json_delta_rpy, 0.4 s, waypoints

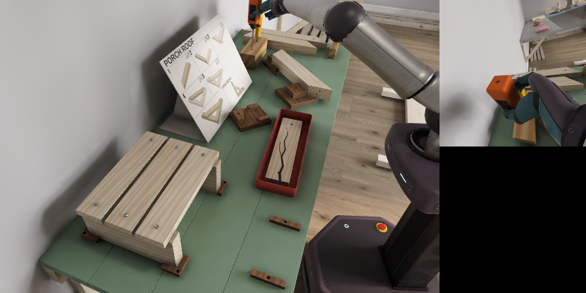R 527 -674 227, 73 -37 -58, -46 -89 -1, 36, tips 15 19 125, 24 70 125, 5 70 125, -10 43 56, -22 42 51. Base. Camera 608 679 721, 3 -74 -67, -100 -5 0

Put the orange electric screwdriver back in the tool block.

{"arm": {"position": {"x": 1.7, "y": -2.2, "z": -7.1}, "grip": 0.22, "thumb": {"thumb_x": 4.4, "thumb_y": 33.8, "thumb_z": -9.9}, "index": {"index_x": -2.3, "index_y": -16.0, "index_z": -4.3}, "middle": {"middle_x": -0.3, "middle_y": -14.6, "middle_z": -5.4}, "ring": {"ring_x": -0.3, "ring_y": -0.6, "ring_z": 0.5}, "little": {"little_x": 0.4, "little_y": 0.0, "little_z": 0.1}}}
